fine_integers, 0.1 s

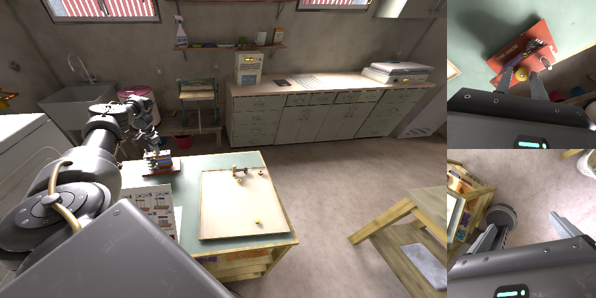R 450 -468 1203, 0 0 -100, 0 -100 0, 110. L 432 743 948, 0 0 -100, 2 100 0, 35. Base. Head 35 41. Camera 119 48 1545, 61 43 -66, 57 -82 0
44953,-46792,120268,31415,-7,-8,11000,43174,74335,94761,288,31407,70,3544,0,0,0,6112,7239

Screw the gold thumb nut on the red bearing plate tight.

44951,-46796,120250,31417,-7,-8,11000,43189,74345,94740,-7454,30524,70,3544,-5,1,-2,6105,7240
